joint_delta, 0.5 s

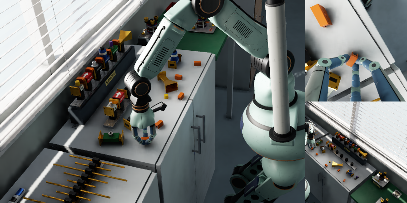R joints -38 30 103 -7 41 -68, 371 311 23, -1 0 -100, -37 93 0, 9, tips 0 -27 146, 5 2 147, -6 2 148. Torso joints 272. Base. Camera -125 1326 1002, 33 -74 -58, -93 -35 -9

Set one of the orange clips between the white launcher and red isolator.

R526437442514619512501t500508497i486494491m514493491 B500500500
